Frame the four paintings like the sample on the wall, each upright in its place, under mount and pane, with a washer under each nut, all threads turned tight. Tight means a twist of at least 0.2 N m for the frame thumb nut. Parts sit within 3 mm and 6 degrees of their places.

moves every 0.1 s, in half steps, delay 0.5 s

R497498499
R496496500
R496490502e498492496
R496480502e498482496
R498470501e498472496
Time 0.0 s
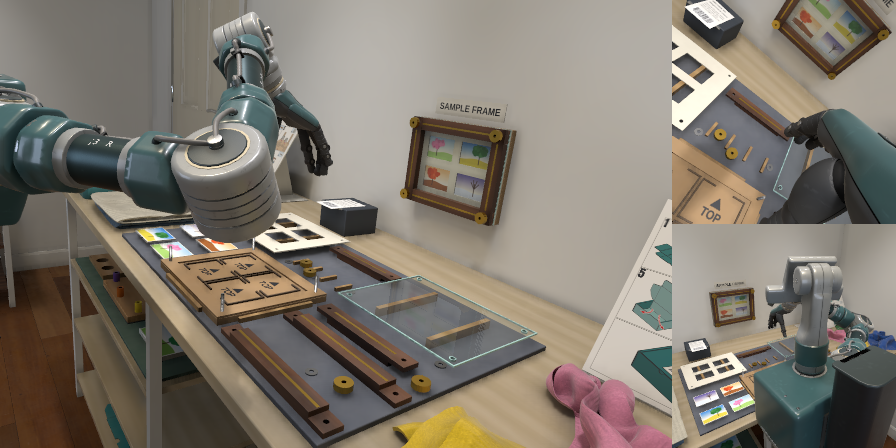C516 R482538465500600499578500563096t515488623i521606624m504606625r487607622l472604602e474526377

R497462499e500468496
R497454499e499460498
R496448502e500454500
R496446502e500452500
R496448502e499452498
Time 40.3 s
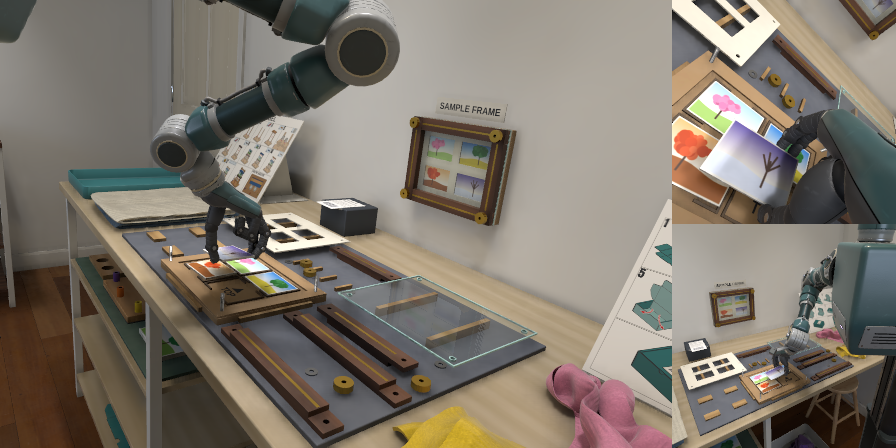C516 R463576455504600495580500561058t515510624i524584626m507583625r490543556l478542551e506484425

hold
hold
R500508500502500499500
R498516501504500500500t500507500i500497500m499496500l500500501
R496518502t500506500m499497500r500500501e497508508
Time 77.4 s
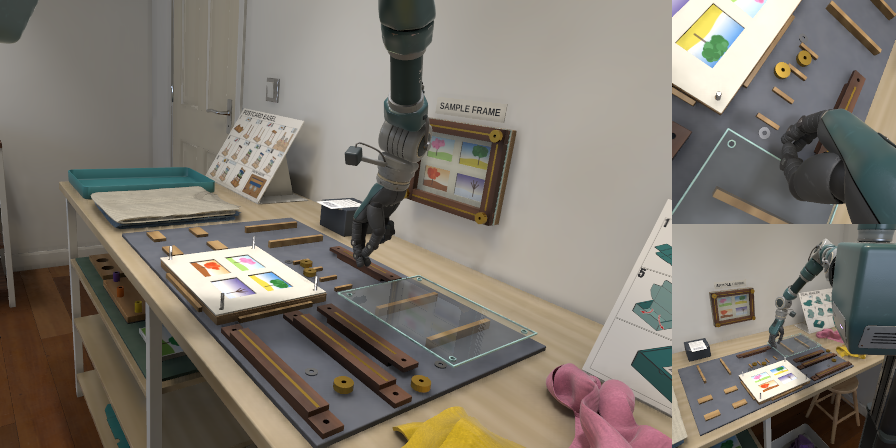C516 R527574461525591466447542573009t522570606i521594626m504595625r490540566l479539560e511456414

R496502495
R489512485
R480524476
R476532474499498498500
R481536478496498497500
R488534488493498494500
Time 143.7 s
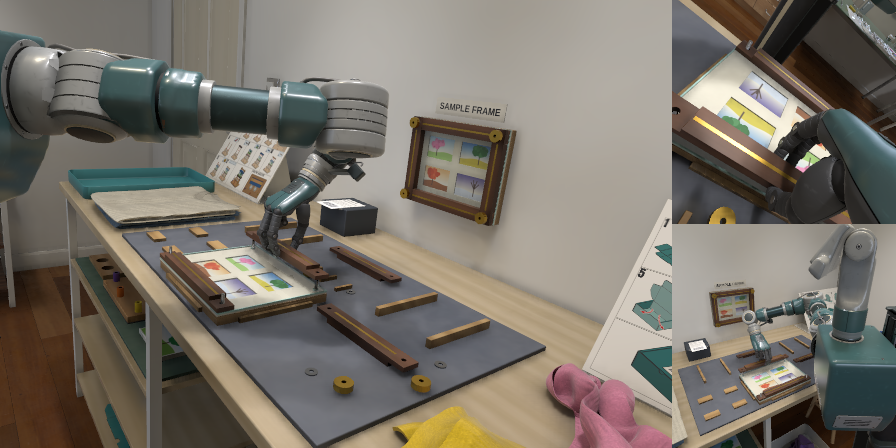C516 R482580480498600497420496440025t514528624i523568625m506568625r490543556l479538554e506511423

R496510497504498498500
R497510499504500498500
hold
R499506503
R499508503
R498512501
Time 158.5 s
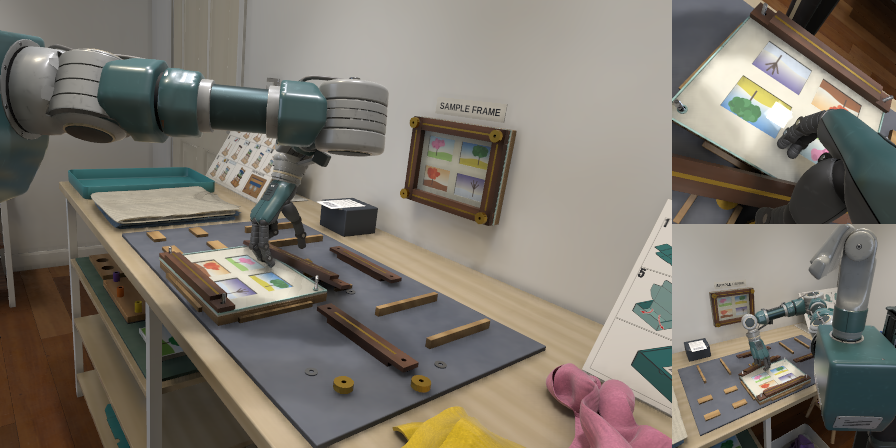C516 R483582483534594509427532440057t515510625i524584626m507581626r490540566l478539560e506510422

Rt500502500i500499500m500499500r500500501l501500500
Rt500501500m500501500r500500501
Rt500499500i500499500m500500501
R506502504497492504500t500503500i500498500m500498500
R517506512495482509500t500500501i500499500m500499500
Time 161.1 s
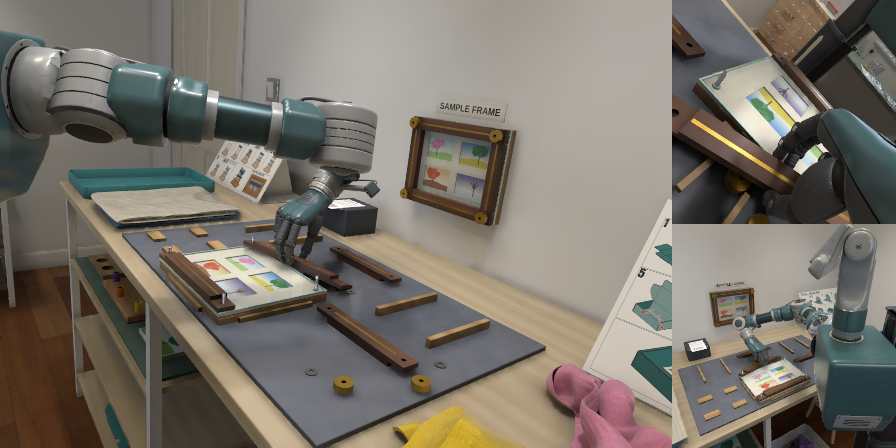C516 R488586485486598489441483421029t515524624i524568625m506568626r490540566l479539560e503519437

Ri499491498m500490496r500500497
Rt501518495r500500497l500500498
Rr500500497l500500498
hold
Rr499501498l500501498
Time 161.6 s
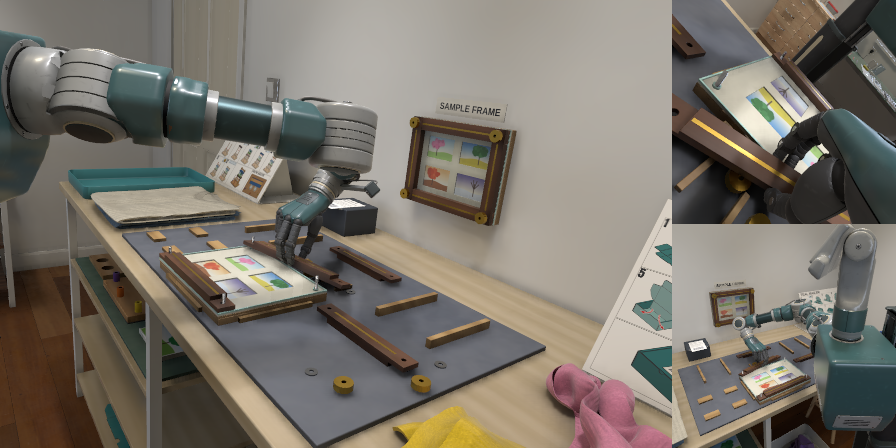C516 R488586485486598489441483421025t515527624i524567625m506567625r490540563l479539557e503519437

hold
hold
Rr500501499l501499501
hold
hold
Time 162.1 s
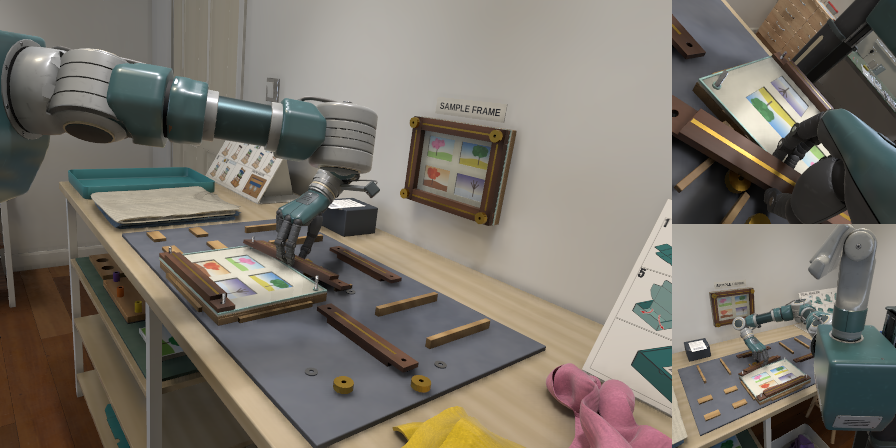C516 R488586485486598489441483421025t515526624i524566625m507566625r490540558l479540553e503519437

Rl501499501
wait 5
R496496497501500497500
R495490498504500489500
R494486496507500486500
R493486494507502486500
R493486494505502487500
R493486494503504488500
R491488495503506488500
R492488493502506490500
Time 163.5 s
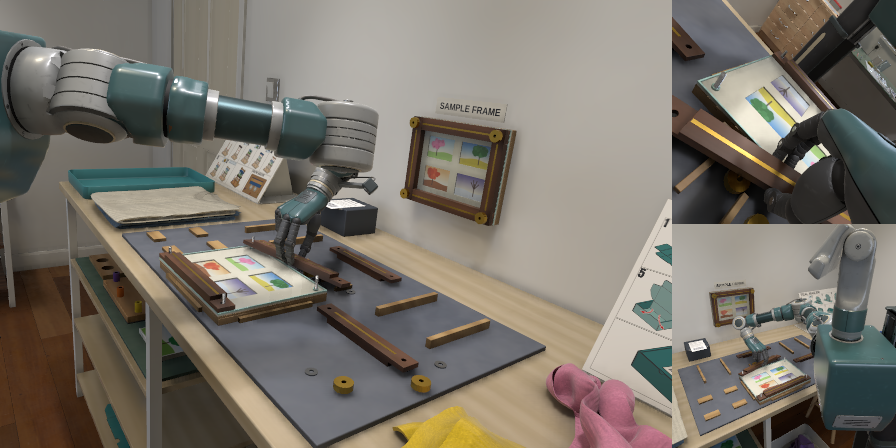C516 R487585485491599491440487421025t515526624i524566625m507566625r490541557l479538554e504518436

R492488493500506491500
R492490493499508494500
R489492492500508496500
R489492492500510496500
R490492489498510496500
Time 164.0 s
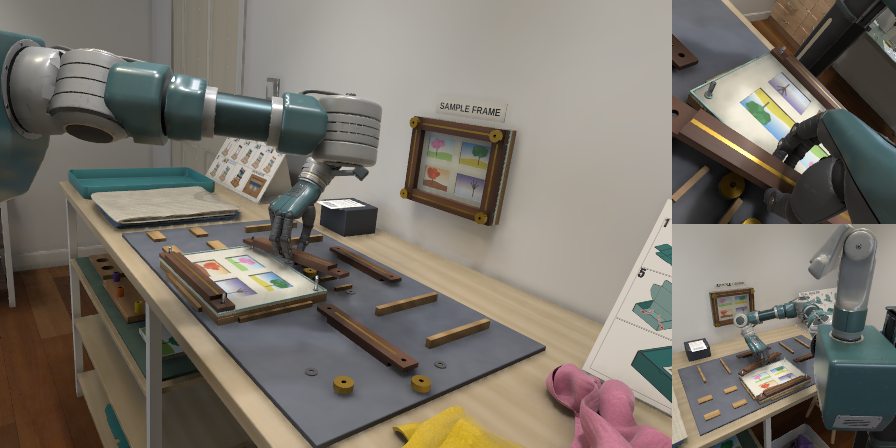C516 R486582484502600494437497422025t515526624i524566625m507566625r490541557l479538554e504516432

R490494489499510498500
R490496489500512500500
R489496492500512500500
R489496492500512500500
R489498490501512502500
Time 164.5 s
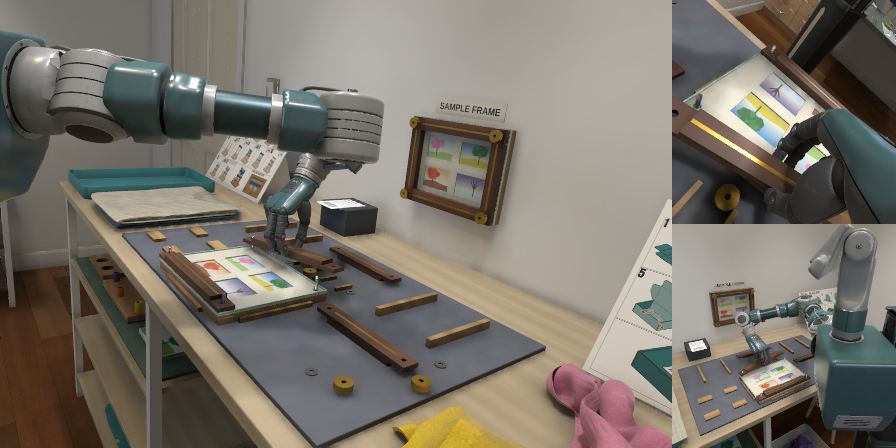C516 R485580483507600494431500427025t515526624i524566625m507566625r490541557l479538554e505514430

R490498489501512502500
R494498492
R496498495
R496500497500502500500
hold
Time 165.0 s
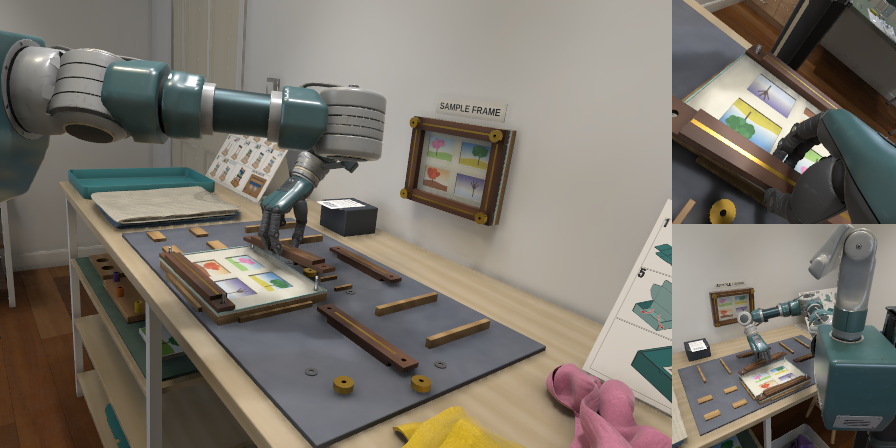C516 R482579481506600493424500435025t515526624i524566625m507566625r490541557l479538554e505513427

hold
hold
R499498498502500499500
R499500498504500500500
hold
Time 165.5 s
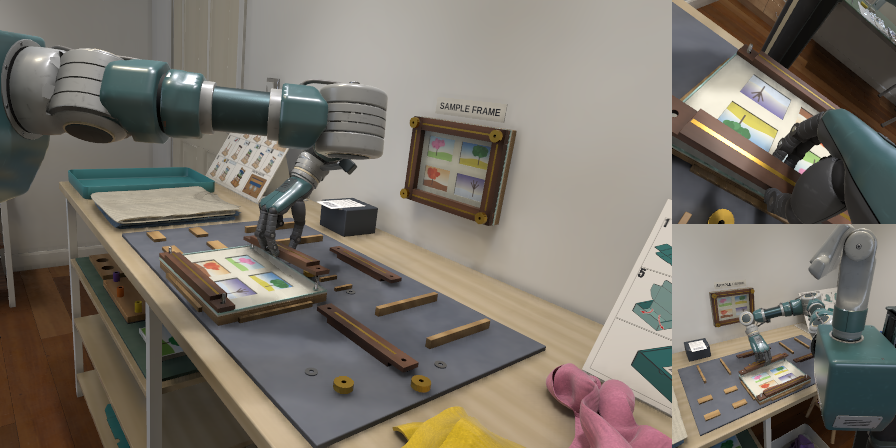C516 R481580480505600493421500438025t515526624i524566625m507566625r490541557l479538554e505512425

R496502497503500501500
hold
R499502498501498502500
hold
R499502498503500501500
R499504498504502503500
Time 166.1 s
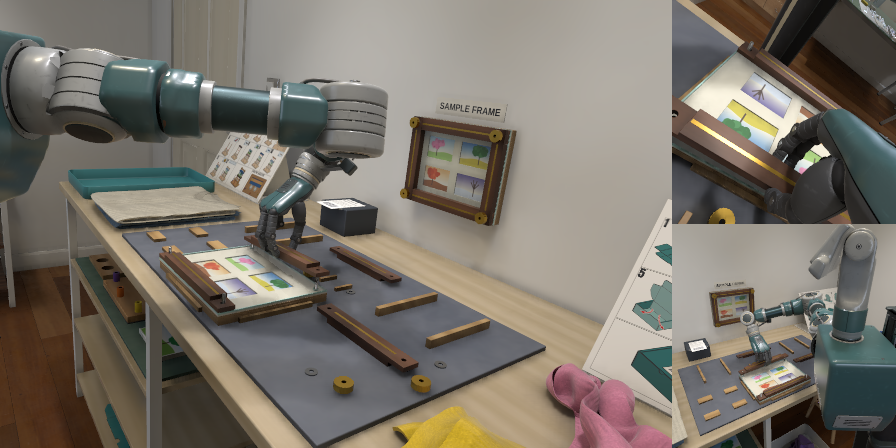C516 R482580480505600495421501439025t515526624i524566625m507566625r490541557l479538554e505511424

R498508496504502503500
R501510497504500503500
R501510497
R500508500
R500508500502500499500
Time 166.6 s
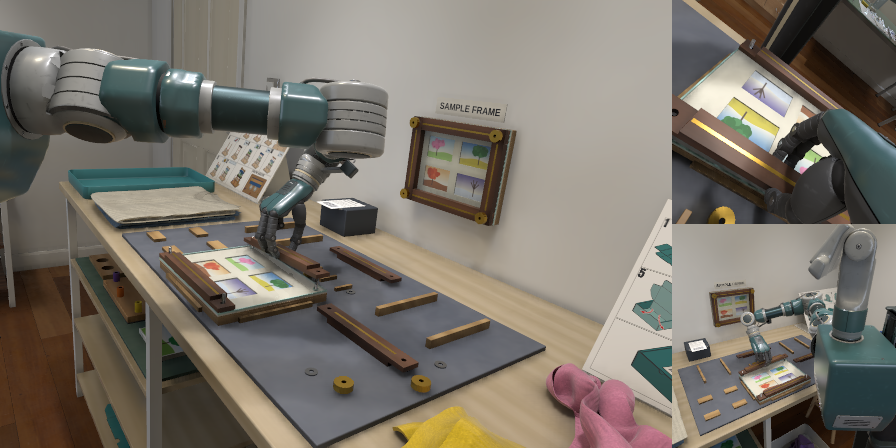C516 R482581480504600496421501438025t515526624i524566625m507566625r490541557l479538554e505511424

R500506500
R499506498
R500504500
hold
hold
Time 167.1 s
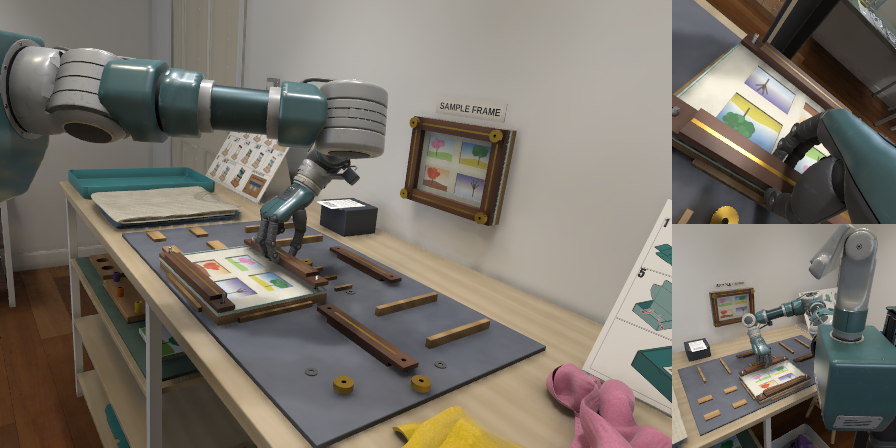C516 R482583480502600498421500438025t515527624i524567625m507567625r490541557l479538554e506511424

Rt501511498i499494499m500494498l500500501
Rt500502500i500499500m500499500l500500501
Rt500499500i500501500m500501500l501500500
R499500498t500498500i500501500m500501500l501500500
Rt500498500i500501500m500501500
Rt500497500i500502500m500502500
Rt500495500i500505499m500506499r500500502l500500501
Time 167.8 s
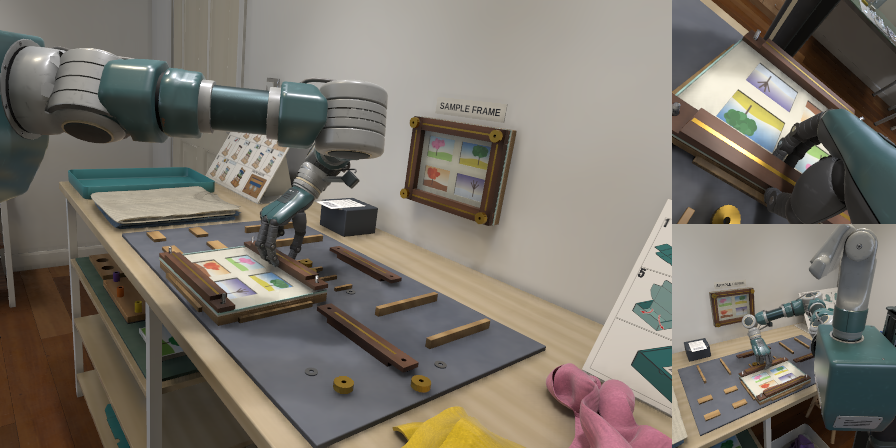C516 R482585480502600498421501438025t515527624i524567626m507567625r490541557l479538554e505511424

Rm500505499l500500503
Ri500503500r500499506
hold
Rt500499500r500500502l500500502
Rm499499500r500500502
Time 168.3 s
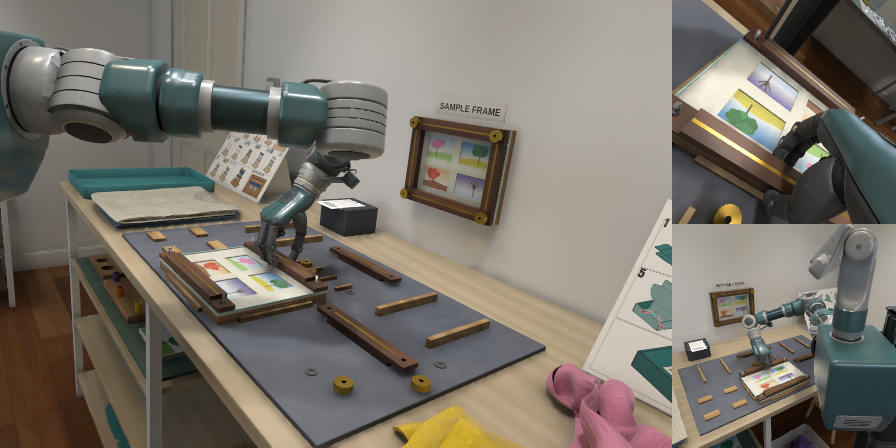C516 R482585480502600498421501438032t515524624i524571626m507571626r490541557l479538554e506511424

R497492499r500500502
R499476498l500501501
R499462498r500500502
R498456496l500501501
R496462497
hold
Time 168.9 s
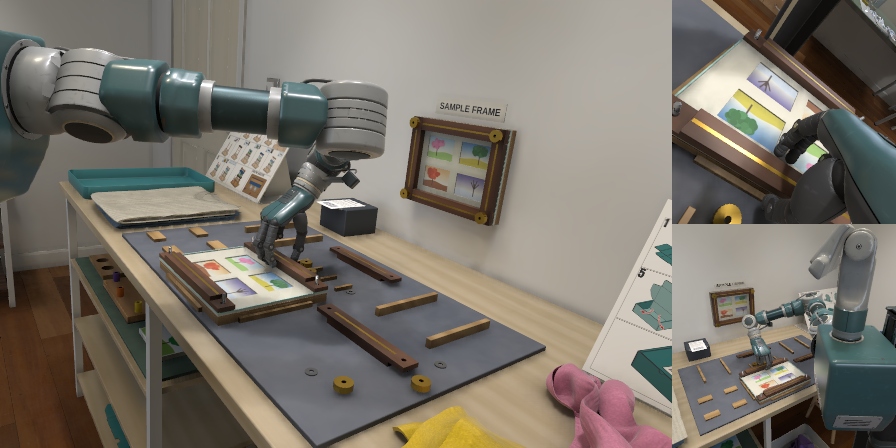C516 R482585480502600498421501438040t515520624i524574625m507575625r490540563l479538558e506511424

R497494499
hold
hold
Rt500495500i500504500m500505500
Rt500489500i500510500m500510500
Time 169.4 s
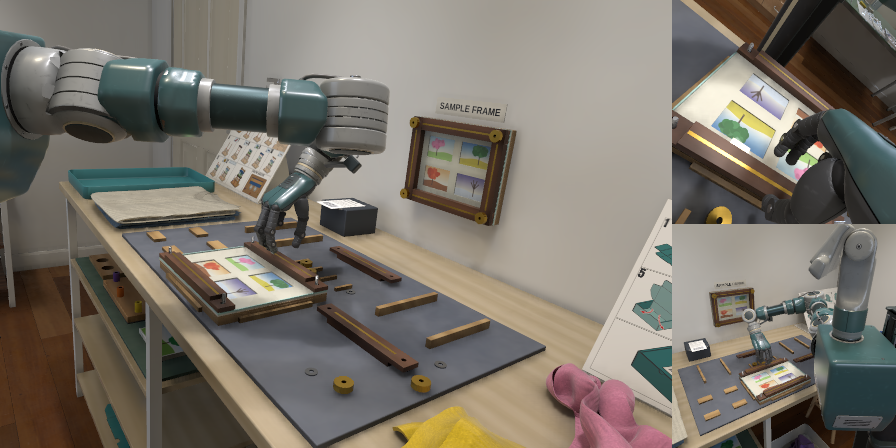C516 R482577480502600499421501438039t515520624i524574625m506574625r490540566l478539559e506510422

Rt500485500i500515500m500515500
Rt500483500i500517500m500517500
Rt500482500i500517500m500517500
Rt500483499i500516499m500517500
hold
hold
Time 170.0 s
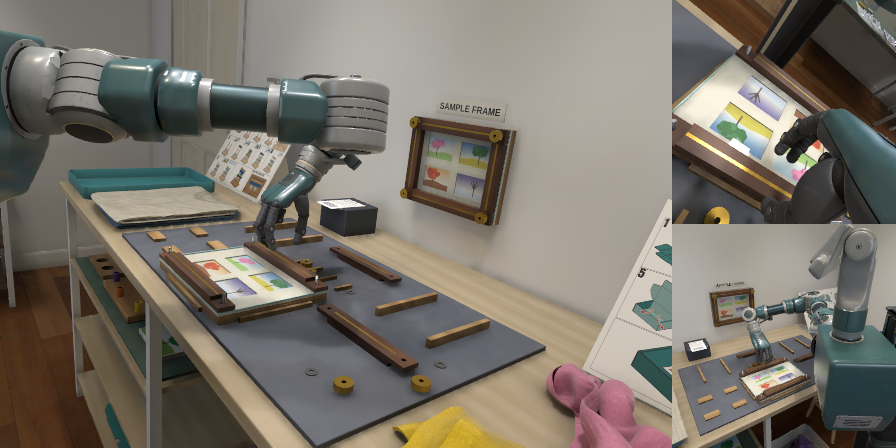C516 R482576480502600498421501438049t515515624i524579626m506579625r490540566l478539559e506510422

hold
R508498483t500504501i500496500m500495500
R521498466t500509501i500490500m500489500
R538500440t500514501i500490500m500488500e499474447
R548500424501500502500t500513500i500493499m500488500e496470436
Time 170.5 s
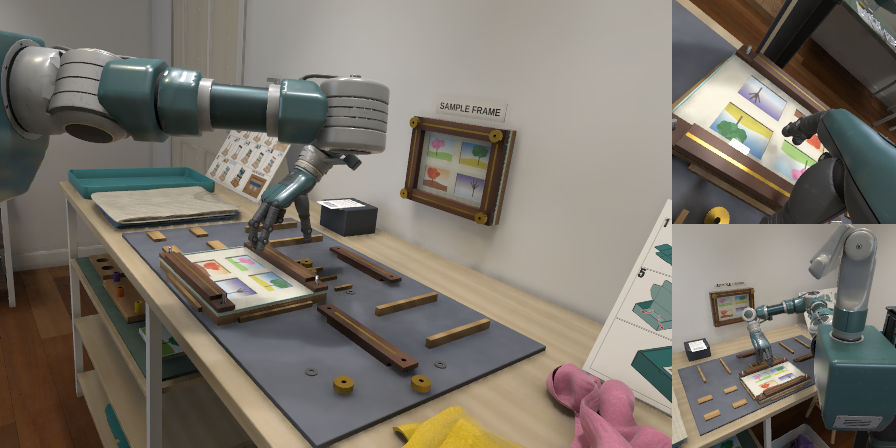C516 R482576480502600498421501438096t515489623i524605625m506605625r490540566l478539559e506510422

R555498414t500512500i500492499m500488500e492466426
R558498413t500513500i500489500m500488500e488466428
R558500413500502500500t500514500i500488500m500488500
R558500413t500511500i500488500m500488500
R557500411t501504500i500498500m500498500
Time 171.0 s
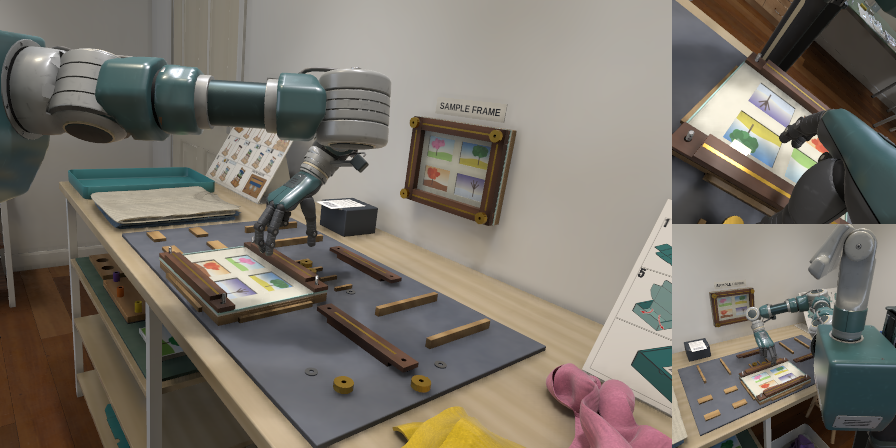C516 R486576474502600498421501438083t515497624i524594626m506596625r490540566l478539559e506507416

R558498413500500500500t502518497i499491499m500491498r500500498l501500498
R556498413t500501500i500497500m500498500r499500500l501500500
R556500413t500509498i500493499m500493499r500500499
R555504416500500500500t499493501i501501500m500501501r500500501l500500501
R551508425
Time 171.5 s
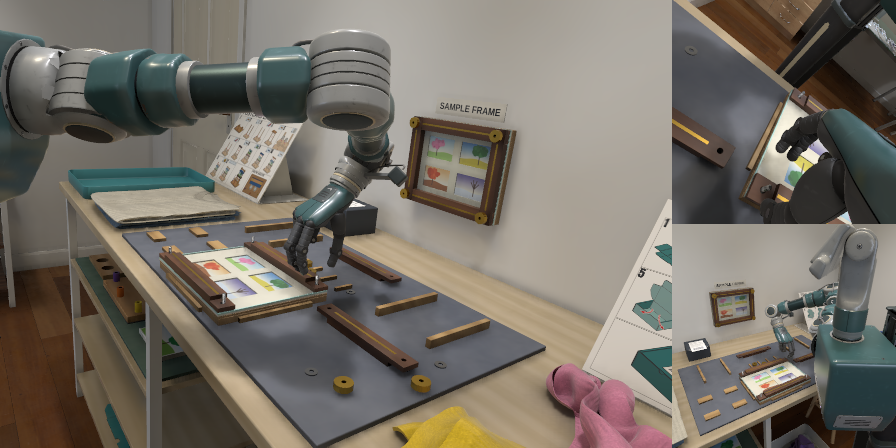C516 R501576451501600499421500439045t515517624i524578625m506578625r490540566l478539559e502498398

R532520451
R511530481
R500522500
R497508504
hold
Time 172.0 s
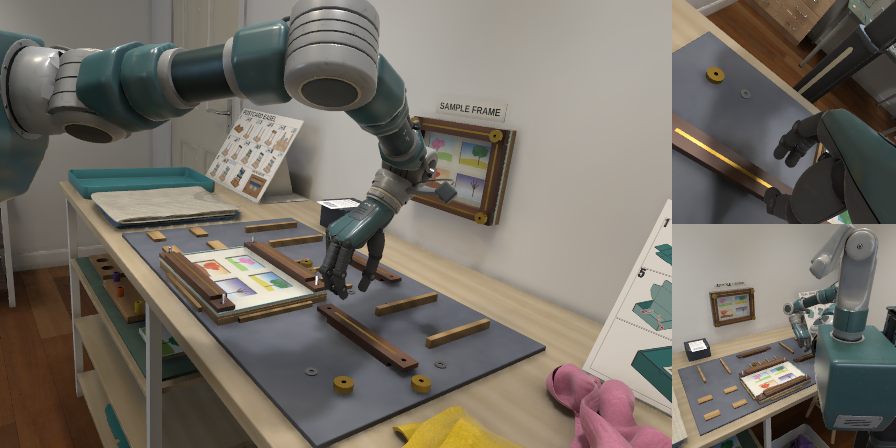C516 R516576429500600500421500439030t515526623i524571625m506571625r490540565l479539559e497491387

hold
hold
hold
hold
R497500504
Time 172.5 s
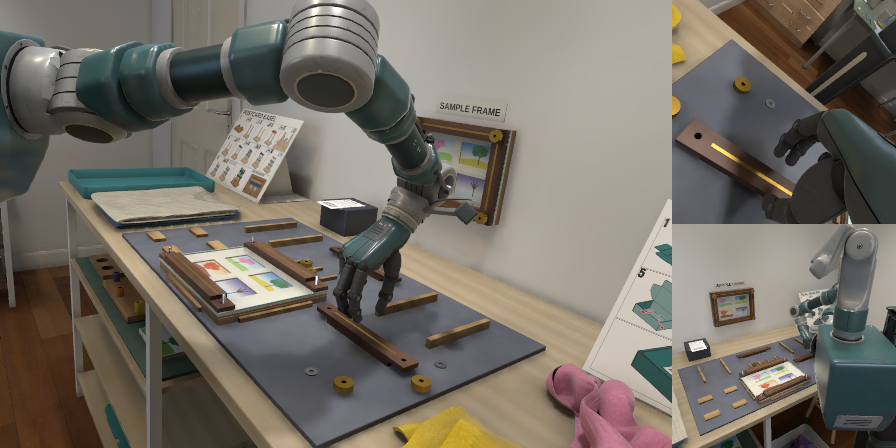C516 R520581423500600500421500439038t515520624i524573625m506573625r490540566l479539559e497492386

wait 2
R498498501
hold
R497504499
R497518493
R496530491502500499500
R496534491
R496532495
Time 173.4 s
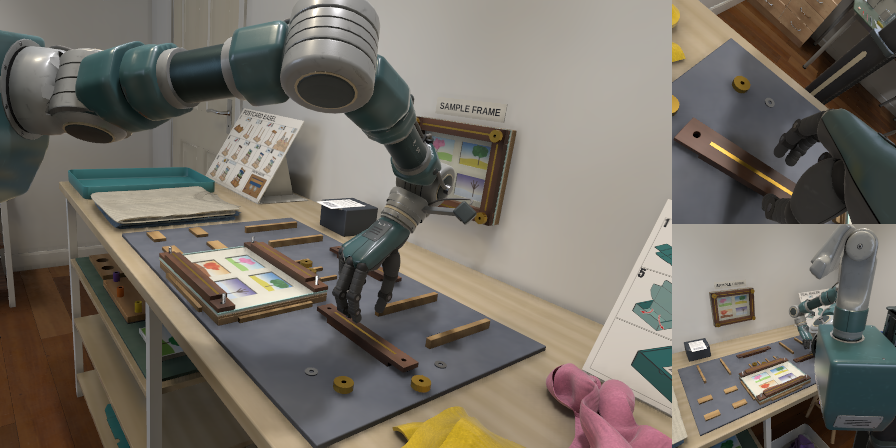C516 R520581423500600500421500439038t515520624i524573625m506573625r490540566l479539559e497492386

R497526499
R498518501
hold
hold
R496498500
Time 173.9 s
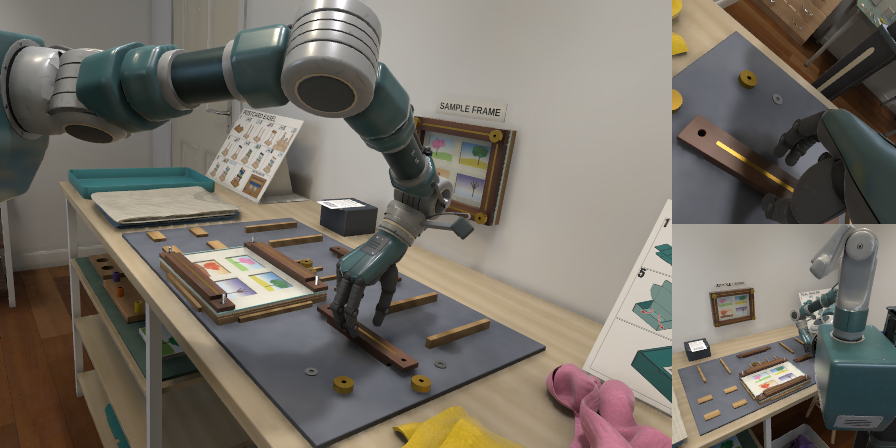C516 R520587421501600500421501439038t515520624i524573625m506573625r490540566l479539559e497493387

hold
hold
Rt500505500i500496500m500495500
hold
Rt500505500i500496500m500495500
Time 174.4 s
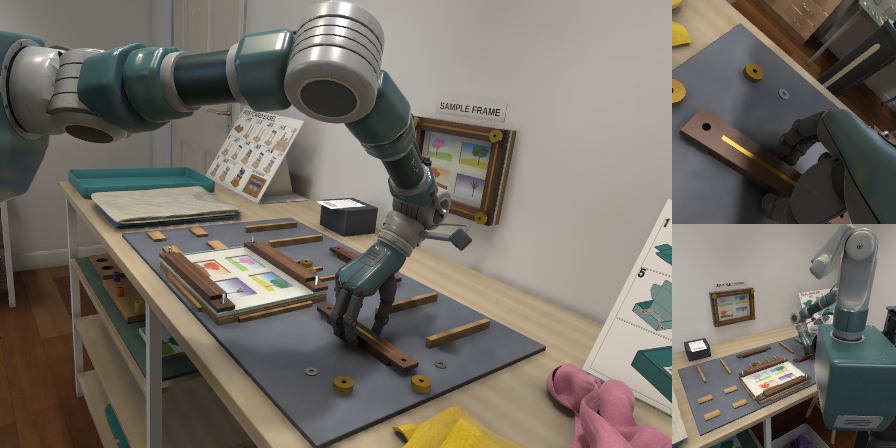C516 R520590421501600500421501439038t515520624i524573625m506573625r490540566l479539559e498494388

Rt500504500i500496500m500497500
Rt500499500i500501500m500499500
Rt501507498i499498499m500496498r500500499l500500499
Rt501516496i499494499m500493497r500500497l500500497
Rt502521494i499491498m500490496
Rr500500497l501501497
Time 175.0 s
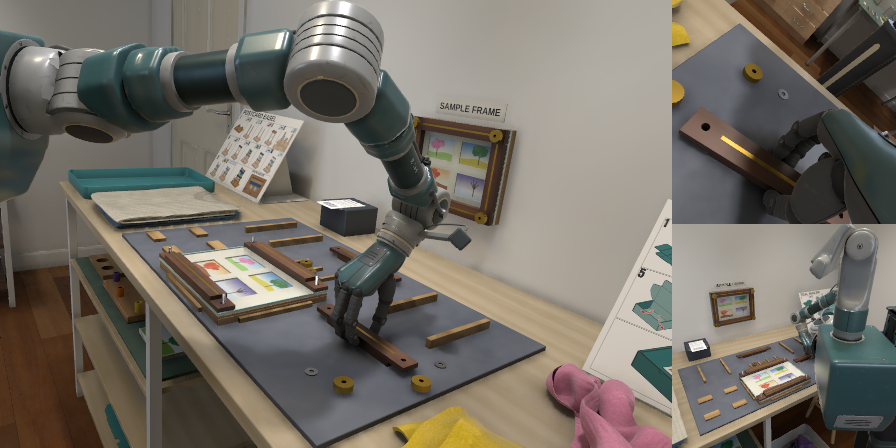C516 R519590421501600500421501439029t515525624i524570625m506568625r490540566l479539559e498494388

Ri499490497m500489496r500500497l501501498
Rr500500497l501501498
Ri499491498r500500497l500500498
R498488501t501520494r500500497l500500498
R498466501
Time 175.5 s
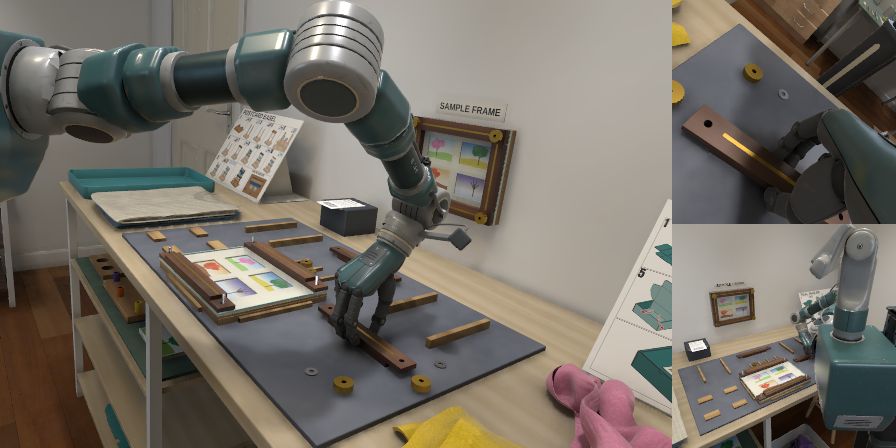C516 R519590421501600500421501439025t515527624i524568625m506567625r490540564l479539557e498494388

R496442500500504500500r500501498l500501498e490492478
R490422502500508500500
R480428509500522500500
R465454519500538500500r499501499l500501499
R454480529499550503500
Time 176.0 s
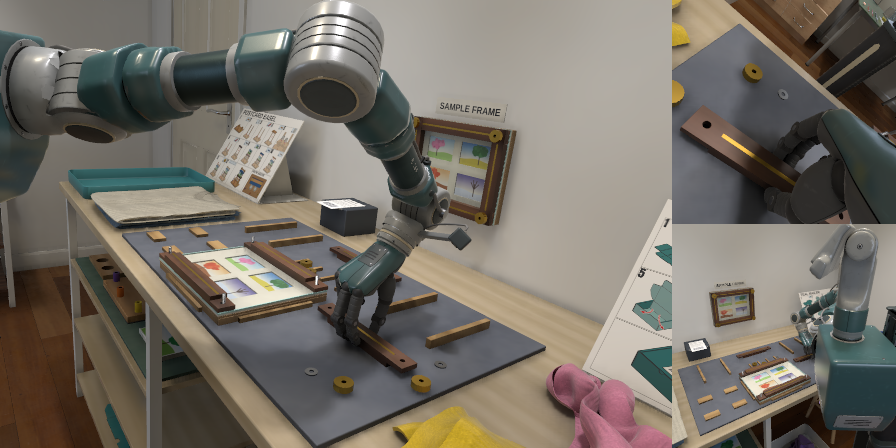C516 R519590421500600500421501439025t515527624i524567625m507567625r490540559l479540553e498494388

R450494530499554503500
R450498530500556500500r500502499
R449498528500556500500
R449498528501556502500
R449500528501556502500
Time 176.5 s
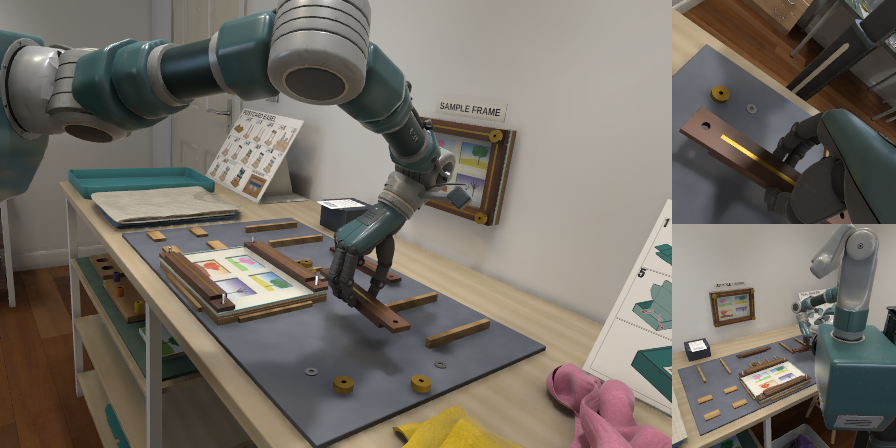C516 R516575423501600500412501452025t515527624i524567625m507567625r490541557l478541551e494490381

R449500528501556502500
R449498528500554500500
R451498528500554500500
R451498528500554500500e475482476
R450500530503556501500e474480479
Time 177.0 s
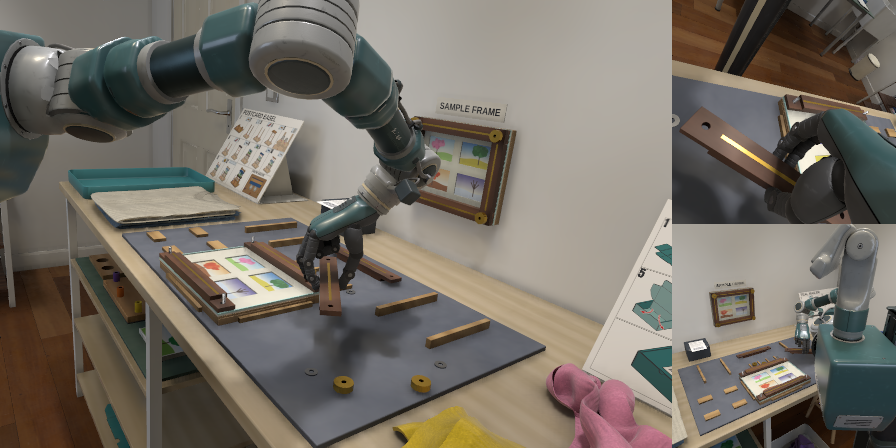C516 R503574431500600500400500499025t515527624i524567625m507567625r490543556l478542551e490489375

R449500528503556501500
R453498527500552500500
R460498523500544500500
R473498517500530500500
R486500509
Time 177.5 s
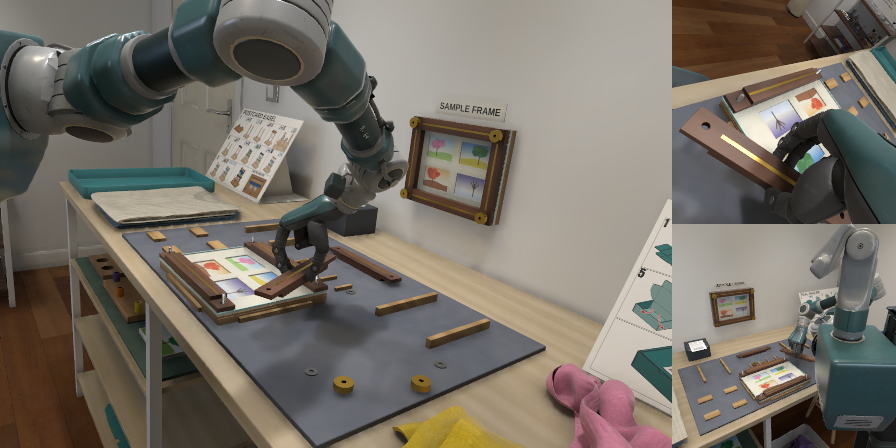C516 R491574438500600499411501546025t515527624i524567625m507567625r490543556l478542551e484485368

hold
hold
hold
Rm499490497l501499502
hold
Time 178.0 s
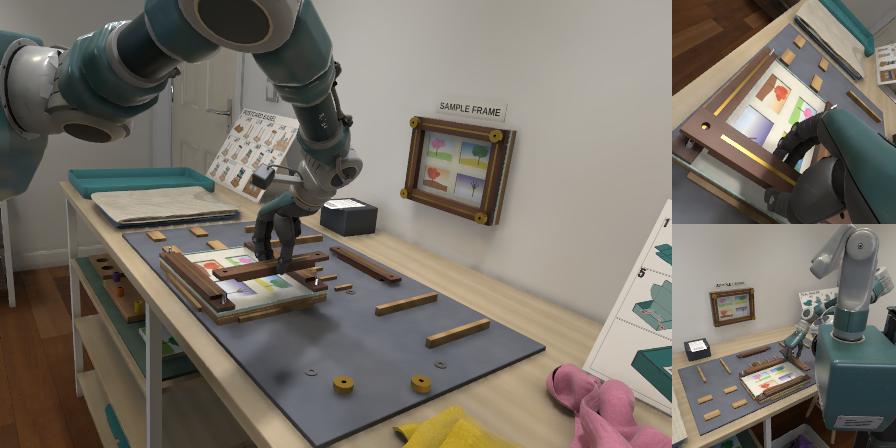C516 R481574444500600500437500578025t515527624i524567625m507567625r490543556l478542551e478479365

Rl501498502
Rt502519494
Rl501498501
hold
hold
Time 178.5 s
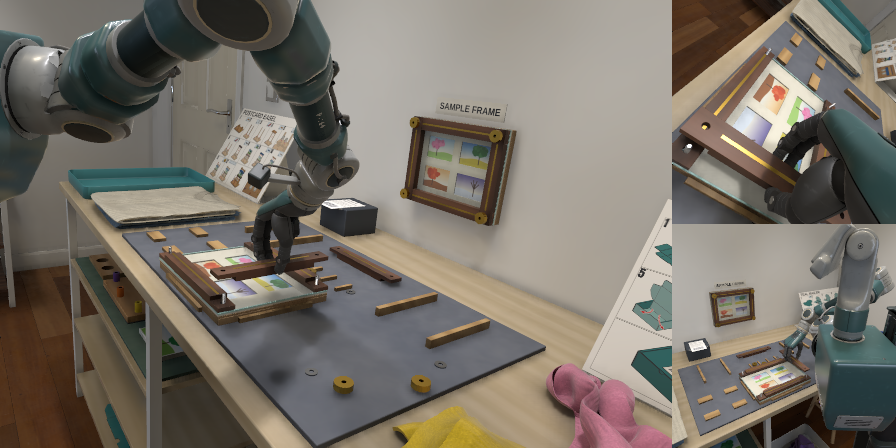C516 R480574444500600500438500578025t515527624i524567625m506567625r490543556l478542551e478479365

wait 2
R499512494505500497500
R501522488509500496500
R501524488507500497500
R501520493505500497500
hold
R498504501
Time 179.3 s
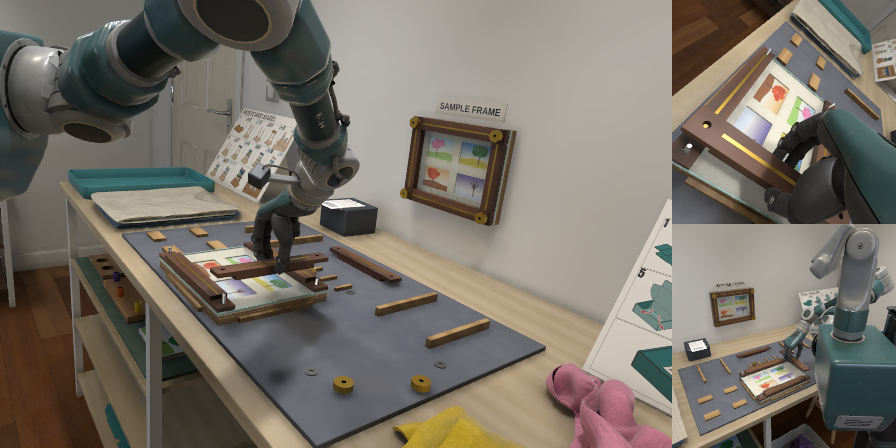C516 R480574444500600500438500578025t515527624i524567625m506567625r490543556l479539553e478479365

hold
hold
R498500501
R498502501
R498504501
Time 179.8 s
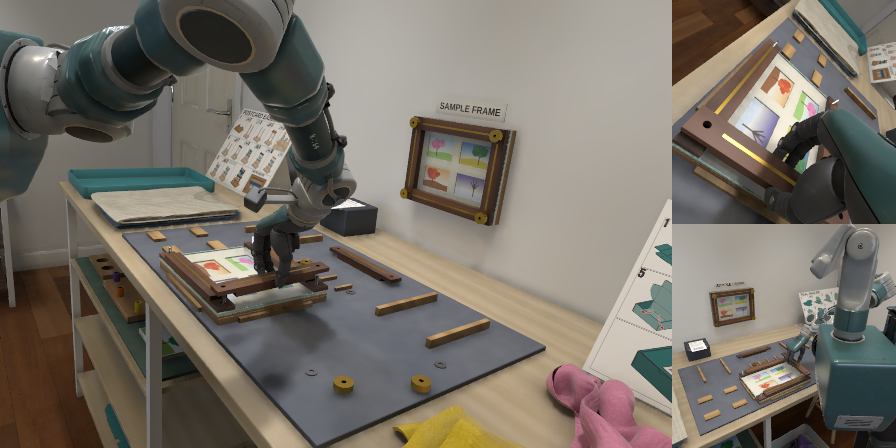C516 R481579442503600506438497578025t515527624i524567625m506567625r490543556l479539553e477484361

R498504501499498498500
R500504500
R500502500502498499500
R500502500500498500500
R498500501500498500500
R498502501498498501500
R497502504498498501500
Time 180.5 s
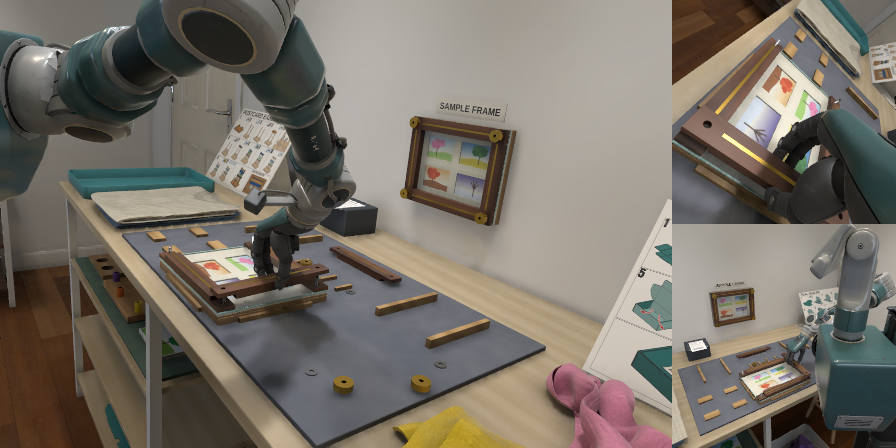C516 R481580442503600506437498578025t515527624i524567625m506567625r490543556l479539553e477484361

R495504504499498503500
R496504506497498504500
R497504504495500504500
R501502502497502504500
hold
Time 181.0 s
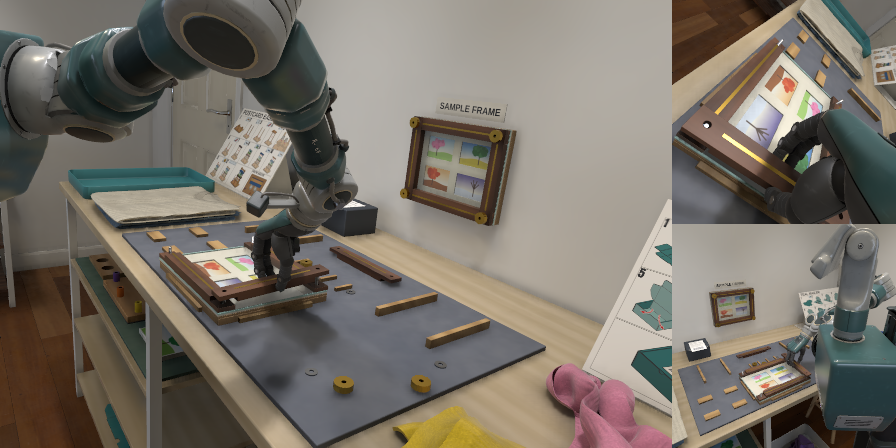C516 R482581442503600506436497577025t515527624i524567625m506567625r490543556l479539553e478485361

R500500500498504501500
R499500498
R500502500498502501500
hold
R498502501
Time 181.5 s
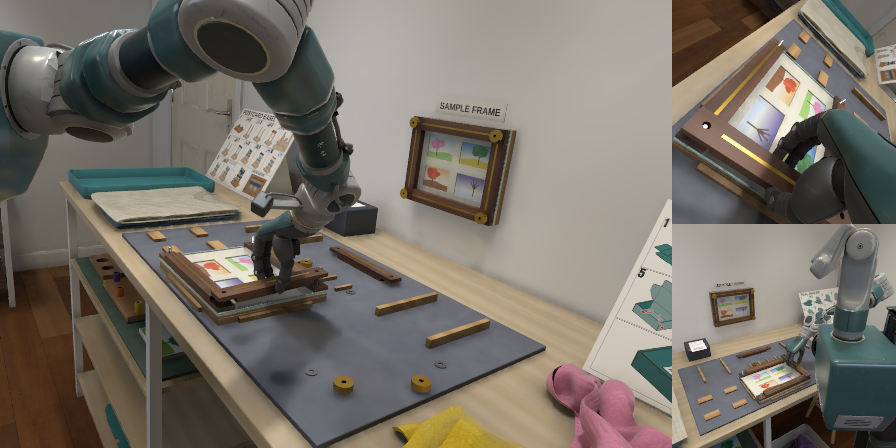C516 R481582442500600504436497577025t515528624i524568625m506567625r490543556l479539553e480485363

hold
R499502498500498500500
R500504500
R500508500
R498510501
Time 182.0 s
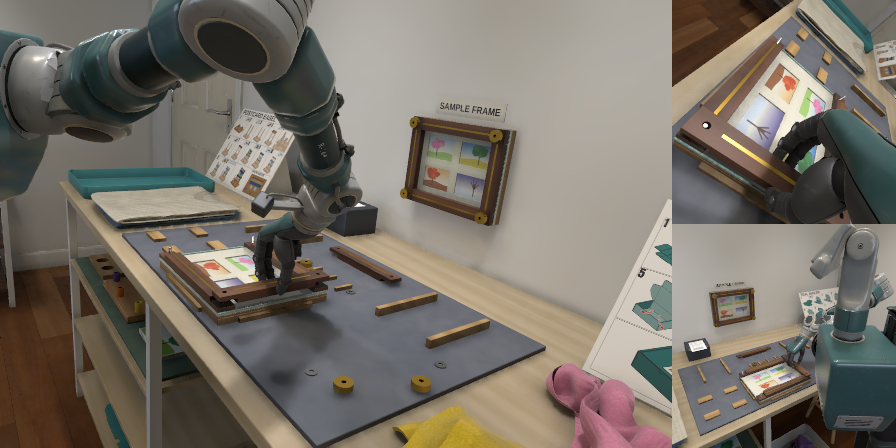C516 R482582442499600503437497578025t515528624i524567625m506567625r490543556l479539553e480485363

R498512501e508502507
R498510501
hold
hold
hold
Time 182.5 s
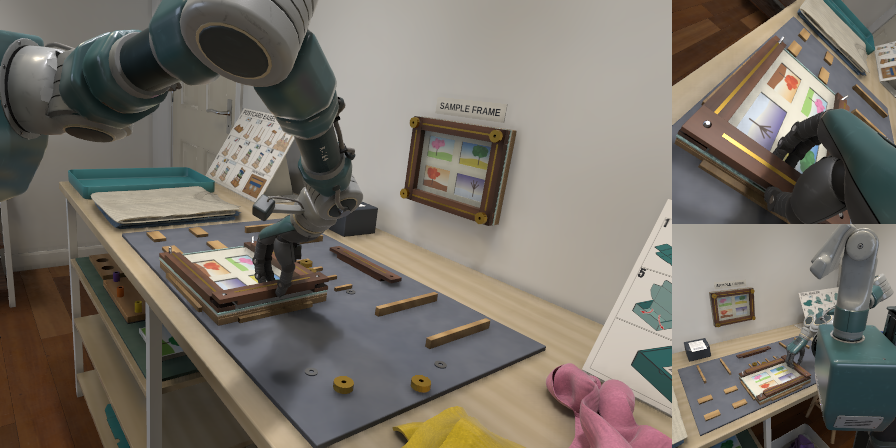C516 R482583442499600503437497577025t515528624i524568625m506567625r490543556l479539553e481486363

Rt501511497i499494499m500494498l500499501
Rt500502500i500499500m500499500l500500501
Rt500499500i500501500m500501500l500501500
R498500501t500499500i500501500m500501500l500501499
Rt500498500i500502500m500502500
Rt500498500i500502500m500502500
Rt500495500i500505500m500505499r500498502l501500502
Rt500495500i500503500r500499504l501500504
Rr500497504l501499503
Rt500498500r500499506l500500502
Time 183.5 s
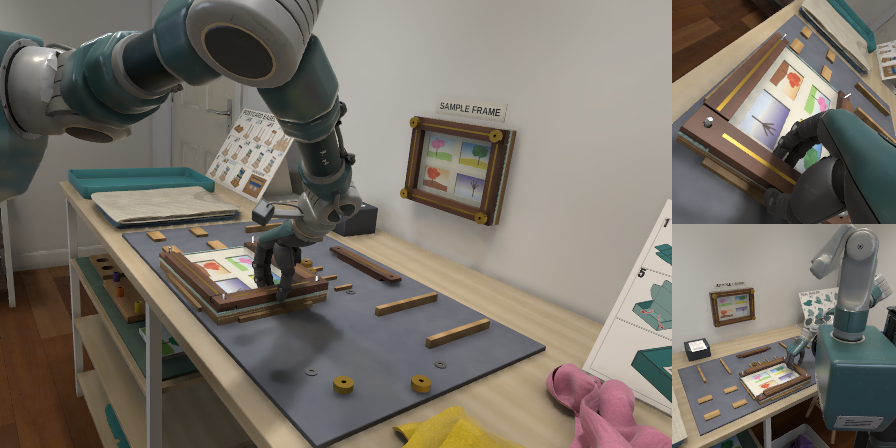C516 R482585442499600503437497577029t515526624i524570626m506570626r490543556l478539553e481486364

Rr500500504l500500502
Rr500500504
R498492501l500500502
R498476501r500500502
R498462501r500500501
R496456502r500500501
